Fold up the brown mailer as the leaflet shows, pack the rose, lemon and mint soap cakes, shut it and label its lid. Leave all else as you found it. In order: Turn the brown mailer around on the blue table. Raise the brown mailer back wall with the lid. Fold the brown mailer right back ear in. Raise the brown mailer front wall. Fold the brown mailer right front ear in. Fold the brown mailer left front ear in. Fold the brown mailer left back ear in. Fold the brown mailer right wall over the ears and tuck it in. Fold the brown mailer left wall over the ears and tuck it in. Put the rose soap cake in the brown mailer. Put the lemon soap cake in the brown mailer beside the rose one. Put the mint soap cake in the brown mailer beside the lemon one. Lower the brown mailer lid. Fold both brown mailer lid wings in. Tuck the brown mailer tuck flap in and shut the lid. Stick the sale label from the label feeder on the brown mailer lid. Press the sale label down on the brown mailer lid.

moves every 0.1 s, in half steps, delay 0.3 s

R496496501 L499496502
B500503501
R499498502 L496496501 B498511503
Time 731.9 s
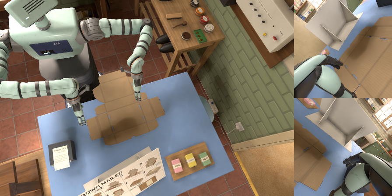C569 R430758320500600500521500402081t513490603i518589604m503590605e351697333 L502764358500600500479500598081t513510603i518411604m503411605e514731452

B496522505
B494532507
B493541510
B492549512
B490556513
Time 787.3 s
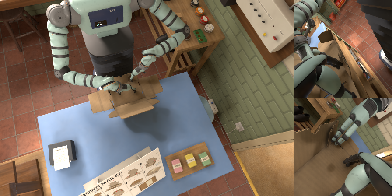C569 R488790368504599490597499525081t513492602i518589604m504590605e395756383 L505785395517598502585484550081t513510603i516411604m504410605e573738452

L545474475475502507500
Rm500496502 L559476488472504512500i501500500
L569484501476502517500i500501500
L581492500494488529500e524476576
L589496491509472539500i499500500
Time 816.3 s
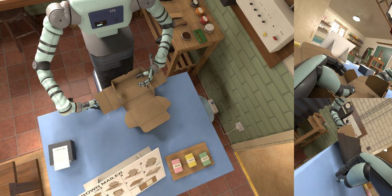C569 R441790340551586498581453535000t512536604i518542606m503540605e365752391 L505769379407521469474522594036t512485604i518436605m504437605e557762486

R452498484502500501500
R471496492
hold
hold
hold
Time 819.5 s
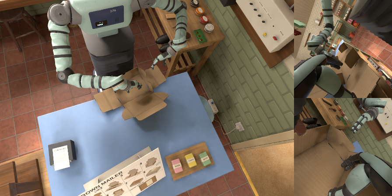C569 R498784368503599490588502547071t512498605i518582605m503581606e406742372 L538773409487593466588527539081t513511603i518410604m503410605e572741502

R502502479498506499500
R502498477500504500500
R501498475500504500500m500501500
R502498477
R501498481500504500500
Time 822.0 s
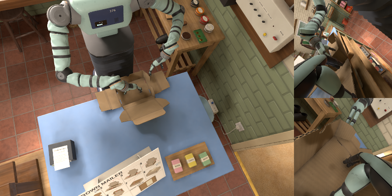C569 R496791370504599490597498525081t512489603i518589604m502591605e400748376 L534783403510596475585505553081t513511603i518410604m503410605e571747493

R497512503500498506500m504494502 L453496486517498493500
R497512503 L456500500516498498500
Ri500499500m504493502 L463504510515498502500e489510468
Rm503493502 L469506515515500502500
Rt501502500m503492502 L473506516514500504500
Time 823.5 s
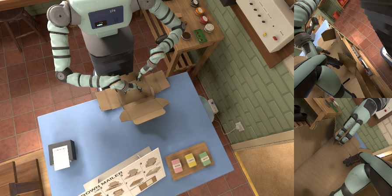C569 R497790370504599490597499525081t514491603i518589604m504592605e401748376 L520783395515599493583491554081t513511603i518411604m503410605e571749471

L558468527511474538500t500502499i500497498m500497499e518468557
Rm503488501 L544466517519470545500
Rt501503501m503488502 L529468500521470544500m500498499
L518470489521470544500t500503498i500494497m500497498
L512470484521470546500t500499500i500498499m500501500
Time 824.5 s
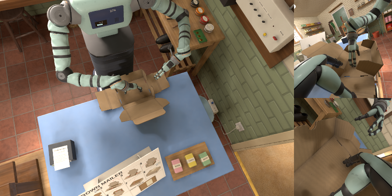C569 R497790370504599490597499525081t513491603i518589604m503590605e401748376 L538769395448585499540526588081t513516601i518409603m503405602e575742487

L495496474521470544500t499505497i500490494m500495497
L490500472521470544500i500490494
L485504469519470545500t499499501i500501500m500504502
Ri500502499m503487502 L485506469518468543500t501500499i500495496m500500499
L481508468520468542500t501501499m500499499
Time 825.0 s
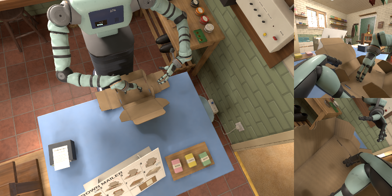C569 R497790370504599490597499525081t513492603i518589604m503590605e401748376 L537766387417556493503516599081t512520598i518403601m503400600e572747485

L469510465518470543500t500506495i500488492m500493495
L456510462517474539500t500502499i500495497m500498499
L445508466510484522500t500505496i500494494m500495496
L443506475502494508500t500507494i501490491m500492494
Ri500503499 L463502486m500493494
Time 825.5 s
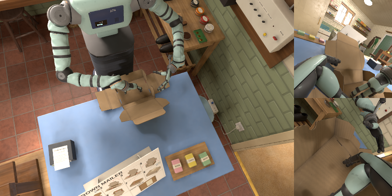C569 R497790370504599490597499525081t513492603i518588605m503590605e401748376 L530768377406522475473493596081t513523596i517399598m503398598e566754483

Rm503486502 Li500496496
Ri500503499
Ri500501500
Ri500499500
hold
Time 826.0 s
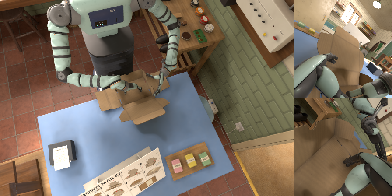C569 R497790370504599490597499525081t513492603i518591604m503590605e401748376 L522769373405518473471491595081t513530591i518391591m503391592e564756480

hold
hold
hold
hold
Rm503485502
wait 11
Rm503484503
hold
hold
Rm503484502
hold
hold
hold
Rm503485501 L481510499
Rt501502501 L467520501499500498500
L470516513498502499500
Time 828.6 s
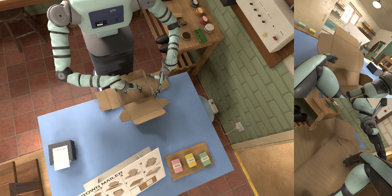C569 R497790370505599490597498525081t513492603i518589604m503590606e401748376 L522769373405519473471491595081t513530590i518391591m503391592e564756480

L478506525496504499500t500501499m500499500
L482500532498506499500
L479500537502506499500
Rm502488501 L479502537505506503500
L480504533505506505500t500498502i500503502m500503502
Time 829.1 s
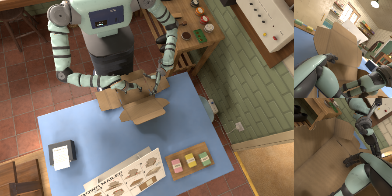C569 R497790370504599490597498525081t513492603i518589604m504588605e401748376 L516773377405519474473493596081t513530590i518391591m503390591e561759483

Rt501502500m501489502 L483510528498504501500t500496504i500504504m499505504
Rm501490502 L487516520488502495500t500493506i500507505m499508506
L494512510488500495500t500490507i500511507m499512508
Rm501491502 L504504499495498497500t500491506i500508506m499512509
L510500493498494499500t498493504i500510507m500512508
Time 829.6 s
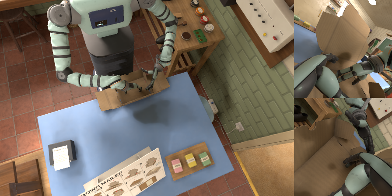C569 R497790370504599490597499525081t513493603i518589604m504587605e401748376 L512775386404518479477493597081t513528592i518394593m504393594e558761490

Rt502501500m501491502 L514498490498494499500t497494503i500511506m500513505
L509500489496494499500t496495503i500515505m500514502
Rm501492502 L507502488493494498500t497494503i500514502m499512500
Rt503501501 L504502486491496496500t497493503i500509501m499512500
L504504486486496496500t498490503i500509500m499512500
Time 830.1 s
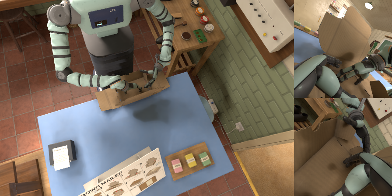C569 R497790370504599490597499525081t513493603i518589604m504588605e401748376 L514776385405520474474499596081t516517600i517410604m504412605e556762491

Rm501493503 L504506486481494493500t498488502i500512500m499512500
Rt503501500 L501508489481494493500i500512500m499512500
Rm501494502 L498512494484496494500t496491500i500512500m499512500
R495508497 L497514497489498497500t496490500i500512500m499512500
R496474499m501494501e504488491 L498514499493500498500t495490500i500512500m499510500
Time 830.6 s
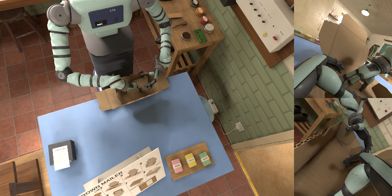C569 R497790370504599490597498526081t513494603i518589604m504588606e401747376 L515777382408521467469513594060t517503605i517429605m504431605e548767490

R495434497t501503501i500497501m501490501e502470477 L498516499494500500500t495491499i500506500m499505500
R486412494502500501500t499498501i500499501m500502499e489458470 Lt494491499i500505500m499503500
R467416493504498499500t498498501i500497501m499503498e470460473 Lt492489500
R440442486507498494500t498496500i500500501m499506499 Lt491489500
R417470478510498491500t499499500i500499500m499503499 Lt492487497i500510497m500505498
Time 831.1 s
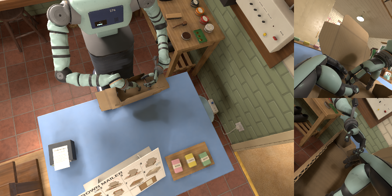C569 R495781370503599490597500525077t515495604i518588604m505581607e399742372 L515778381409522465469522593029t522487605i517445605m504446605e544770490

R406486475512496490500 Lt495474490i499518493m500509496
R404492475512496490500t499501500i500499500m500499499 Lt496473488i499519492m500509496
R404494477511498488500m500499500 Lt495486494i500508496m500504498
R404496477511498488500t500502500i500501499m500498500 Lt494496499i501503499m500499501
R405502479509498489500e419498546 Lt493502501i502500500m499496502
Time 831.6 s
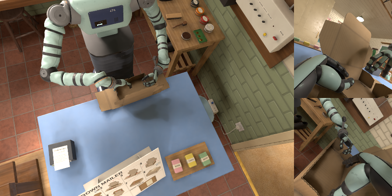C569 R475770366510599497596491527081t513492604i518584606m503587605e377738374 L515779381409522464469522593000t521465601i516458602m504454603e543770490

R406512483509502487500t500502500m500498500 Lt493504502i501498501m499495503
R407526489507506488500t500504501 Lt493506502i501497501m499495502
R411538494505508488500t500510502i500499500m500497501 Lt493507502i501496501
R414546497503510489500t500501500i500501499m500498500 Lt494507502i500496501m500496501
R416548497503512487500t500500499i500502499m500497500 L502508499499500502500t494507502i500497501
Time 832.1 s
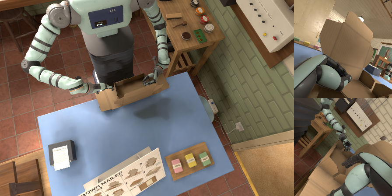C569 R449771361523597505594477525076t513495604i517581607m503584605e354737387 L515779381409522464469522593000t520465601i517455603m504453604e543770490

R416548499503512487500i500504498 Li500498501
R423544499503512489500i500504498m500499500 Lt495506501i500498501
R454526500i500504498 Lm499498500
R487508499i500504498
Ri501505498 Lt495505501i500499500
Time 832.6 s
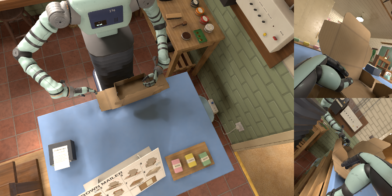C569 R426784360536593505592464514069t513498604i517578607m504581605e341741407 L515779381409522464469522593008t518470604i517450605m504450605e543770490

Ri501504498 Lm499498501
Ri501504498
Ri500504498 L500510500t495505500
R504498499i500504498
R505500496i500504498
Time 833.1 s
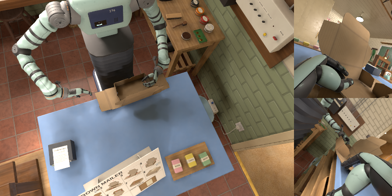C569 R422786360537593505592463513070t513498604i518579607m504581605e341741408 L515779381409522464469522593011t518472604i517448605m504449605e543770490

Ri500504498
R504498499
hold
Ri500503498
R502516501502500493500t500501500m500499500 L502506499
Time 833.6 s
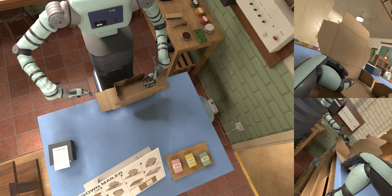C569 R422786360537593505592463513070t513498604i518580607m504581605e341741408 L515779381409523465469522593011t518472604i517448605m504449605e544770490

R504546501503500481500i500503498 L502498499
R508566500504500472500t500502500i500503498m500498500 L499496498499496504500
R509572502504500472500i500503498 L495496497501490504500t496501500i500501500
R517560508502500477500i500503498 L494500493504486505500t497497499i500503499m500501499
R529536513500502485500t500501500i500507498 L492502492504484505500t499493498i500505498m500502499
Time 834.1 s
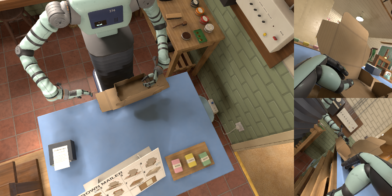C569 R423793360546588507588453512068t513499604i517579607m504580605e347750411 L515778381409523464469522592014t516474604i517448605m504448605e544770490

R535510513500502492500t500506501i500504499m500498500 L492504494503486503500
R532486512501500496500t499500500i501506498m500499500 L497506497501490504500t499496499m500501500
R524478510i501501499m500501500 L499508498501494504500
Ri500501499m500501500 L499510498t499500500
R504496501t500498500i500501499 L499510498t498503501i500499501m499499500
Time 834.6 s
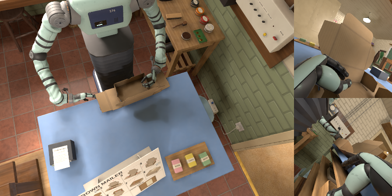C569 R430804362561579508578439511064t513503605i517581607m504578605e355759414 L513778379414522454458519589005t515469602i517453603m504450604e542771492

Ri500503498 L501510498t497505501i500498501m499498500
Lt496506502i500497501
Rt500503500i500507498m500499500 Lt496506501m499497501
Rt500511501i500502500m500497500 Lt496506501i500498500
R503486497t501519500i500495501m500494500 Lt496506500
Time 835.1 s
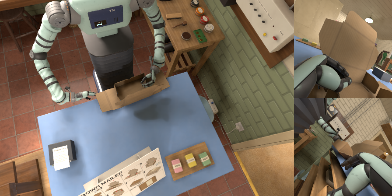C569 R432802363561579508578439511066t512500604i517579607m504579605e354759414 L512779379415522453456518588004t517468603i517452604m505452604e542770492

R505464496t500497500i500501499m500501500 Lt496505501i500498501m499497501
R507450490500494500500i500499498 Lt496505501
R508448477500482500500m500504500
R516448468501480498500m500503500
R530448465501488498500
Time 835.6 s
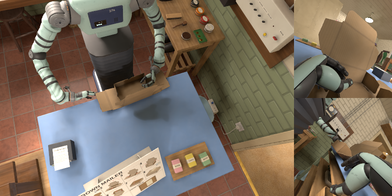C569 R432797363561579509578439511057t513508605i517579607m504576605e353757412 L512779379415522453456518588010t517472604i517448605m505451604e542770492

R541454455501494498500
R551462438499496498500
R560464425499496498500 Lm499499500
R569464429499494498500t493502500
R576458460501496496500t498501500 Lt495504500
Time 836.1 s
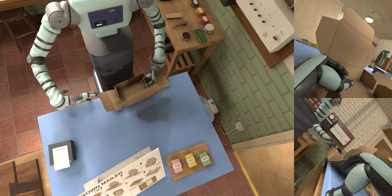C569 R438784353561578517575437520069t524497604i517579605m504579606e360753396 L513779379415522453456518588013t517473604i517448605m505448605e542770492

R584452503500496494500e539494475
R588458533500496494500m500502499
R588472540m500500499 Lt494502500
R568486529500498500500m500499500 Lt494500499i500502499m499501500
R531494514500498500500i501502500 Lt495499499
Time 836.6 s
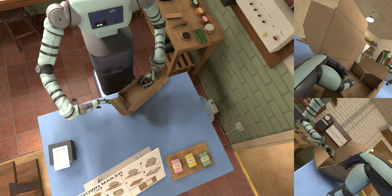C569 R459773344563575521571434523066t512500605i517578605m504579605e374751384 L513779378415522453456517588014t519474604i517448605m504448605e542770492

R507498504 Lt495499499i500502499
Ri501502500 Lt495497499i500503499m500502499
Ri500502500 Lt495495499i500504499
Ri500502500 Li500504499m500502499
Ri500502500
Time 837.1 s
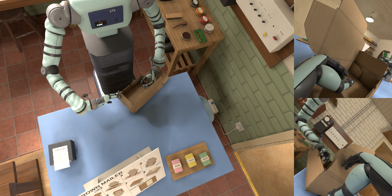C569 R470771348563574522570433524066t512500605i518578605m504579605e379752384 L513779378415522453456517588009t519471603i517450604m504449605e542770492

R501498502 Lt494502500i500499500m499500500
Lt494505501i500497501m500499501
Lt494506501i500496501m500498501
Lt494506502
Lt494506501
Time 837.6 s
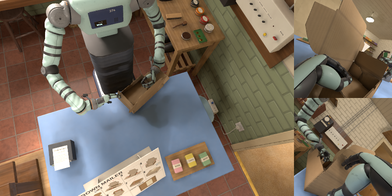C569 R470771349563574522570433524066t512500605i518579605m504579605e378752384 L513779379415522453456517588003t519467602i517453603m504451604e542770492

Li500498501
Lt494505501
Lm500498501
Ri500499500
R498498507 Lm499499500
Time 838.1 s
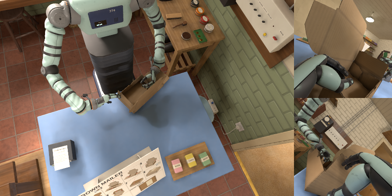C569 R470771349563574522570433524067t512500605i518580605m504579605e378752384 L513779378415522453456517588010t518472603i518449605m504449605e542770492

R489498520
R480498533
R473498543
R472498549 Lt495503500
R473496553
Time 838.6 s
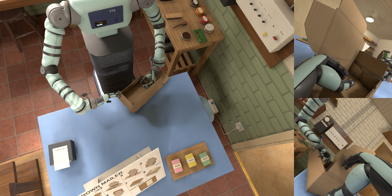C569 R468771351563574521570433524066t512500605i518579605m504579605e374753387 L513779378415522453456517588013t518474604i518448605m504449605e542770492

R477496550
R483498544
R479500529
R457504502500502500500e468488517
R436512481501504502500e463484515
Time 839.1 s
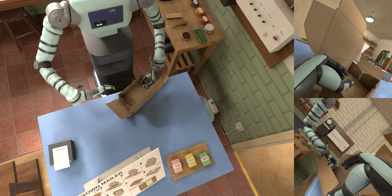C569 R460771364563574521571433524066t512500605i518579605m504579605e363755396 L513779378415522453456517588012t518473604i518448605m504449605e542770492

R427526471499504504500e467486516
R431536470498504507500e476488511
R448540469498504507500
R473536462499504504500
R501522444
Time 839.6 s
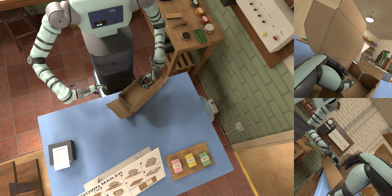C569 R445775362563576519572435522066t512500605i518579605m504579605e355752401 L513779378415522453456517588012t518473604i518448605m504449605e542770492

R524508429
R535498424
R532492437
R518492468
hold
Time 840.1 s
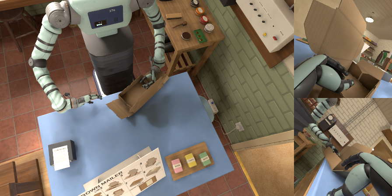C569 R442782347561577517574436521066t512500605i518579605m504579605e365752391 L513779378415522453456517588012t518473604i518448605m504449605e542770492

R502496501
hold
R507498490499504504500
R519502464497516511500
R534504443497522513500
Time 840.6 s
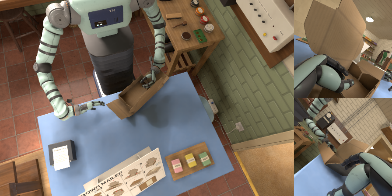C569 R445782340561577517574437521066t512500605i518579605m504579605e369751388 L513779378415522453456517588013t519473604i518448605m504449605e542770492

R550502436498520509500
R566500438499516504500
R572496440498512501500
R573484457498504494500
R568464489501490487500
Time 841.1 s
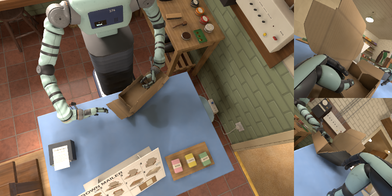C569 R454783327557582508581443511066t512500605i518579605m504579605e380749380 L513779378415522453456517588013t519473604i518448605m504449605e542770492

R566450521502480485500
R568448543501478487500
R570454557500480492500
R567470562501480496500 Lm500499500
R564486559501480498500
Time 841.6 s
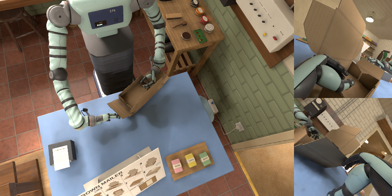C569 R473775324563576514575435515066t512500605i518579605m504579605e396745374 L513779378415522453456517588013t519473604i518448605m504449605e542770492

R555502547500482500500
R546510537499484502500 Lt494502500
R535514528498484507500 L501502502t495500499i500501499m499500500
R524516520494484514500t500504500i501496500m500496500 Lt495498499i500502499m500501500
R523518516489486522500t500505500m500495500 Lt495497499i500503499
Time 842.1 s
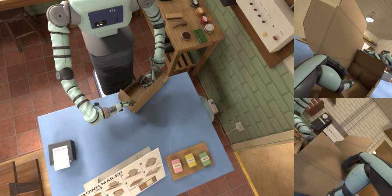C569 R490771338562575525569433528065t512500605i517577605m504579605e406746375 L513779378415522453456517588014t518474604i518448605m504448605e542770492

R522518512482486524500t500508500i501492500m500491500 L501500502t495495499i500504499m500503499
R520522505473484522500t500505500i500497500m500496500 Lt495494498i500505499
R516526500466482518500t501511500i500493500m500496500 Lt495499499i500502499
R510524499461482517500t502524496i499484498m500492499 Lt495504501i500499500m500499500
R502522501461486515500t502525496i500483498m500491499e496490493 Lt495506502i500497501
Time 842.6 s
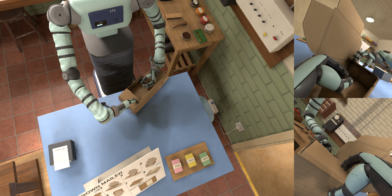C569 R496777343545586524573449545053t513506605i518572605m503572605e415740372 L513779378415522453456517588004t518467602i518452604m504450604e542770492

R499522502462492513500t500519497m500492499 L498502499t495507502i500497501m500498501
R499520502463496510500i500488498m500494499 Lt495506501i500497501
R499520504464500506500t502514497i500488498m500493500 Lt495506501
R497518505468502503500t502515496i500489498m500493499 Li500498501m500499500
R494516502475504501500t503516495i500491498m500494499 Lt495505501
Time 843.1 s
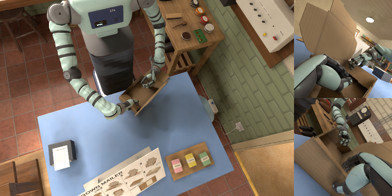C569 R497783341531595496571480567027t512521603i517560604m504562604e413739371 L513779378414522453456517588007t518470603i518451604m504449605e542770492

R494514502483504499500t503517495i500492498m500494499
R496512499489502497500t504516495i500493498m500495499
R496510501495502495500t504515495i500493498m500495500 Lt495504500
R499504502t504515495i499492498m500495500
R501504502499500498500t504516494i499490497m500495499
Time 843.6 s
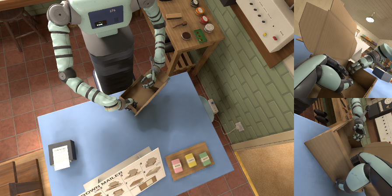C569 R495787340528592472573498568008t511530602i517549602m504553603e406742372 L513779378414522453456517588012t518472604i518449605m504448605e542770492

R501504502t505518493i499488496m500494498
Rt505520491i500487495m500493497 Lt495503500
Rt505522490i500487495
Rt506523489i500486494m501492497 Li500501499
R499504502497498497500t506524489 L498500501t495502500
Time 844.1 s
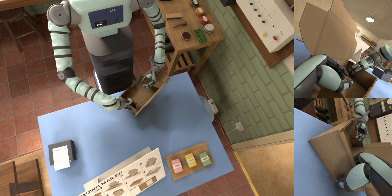C569 R495788340530590470573498568004t511532602i517547603m503549603e405743373 L513779378414522453456517588011t518471603i518449605m504448605e542770492

R497506503489494484500t506522491i500487495 L498492501t495501500i500502499m500501500
R495510504480492474500t505518493i500490496m500494497 L496484501t496499500i500502500
R495514505478496473500t505516494i499491497m500495497 L496482501t497502501i500497501m500499500
R495518505478498473500t504514494i499492497 L498484501i500497501
R495520505478500473500t505513495i499493498m500496498
R495520504482500480500t503514495i500493497m500498499
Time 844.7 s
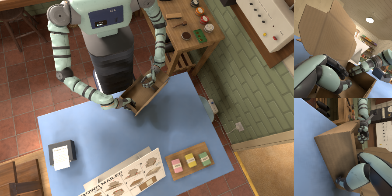C569 R495788340545580461570496571004t511531603i518547604m504549604e400749377 L513777379414521453456517588010t513472604i518450605m504449605e543769492

R496522501488500489500t503514495m500498500
Ri500494498 Lt500501500
Rt503514495i500495498 L499498496
hold
Rt503513496
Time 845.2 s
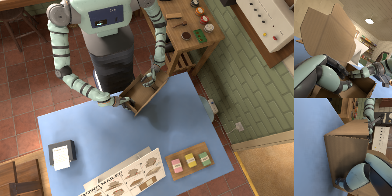C569 R495788340552570452570496571005t511529603i518546604m504548604e397754382 L513776379414521453456518588014t513474604i518448605m504447605e543769492

hold
hold
hold
L498500494
L498500492
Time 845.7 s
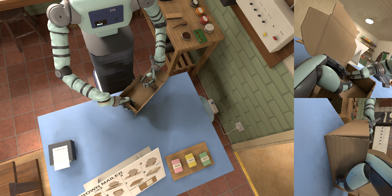C569 R495788340552570452570496571005t511530603i518547604m504548604e397754382 L513776379414521453456518588014t513474604i518448605m504447605e544769492

hold
hold
R496516499498496492500 L499496498
R496508499504496501500t505522490i499489495m500496498 L499482498
R498498499511498509500t507532482i498482490m500492496 L506468500499502498500t499502500i500497500m500498500
R499492498516500512500t507532482i498481490m500491496 L540468516497508488500t500502500
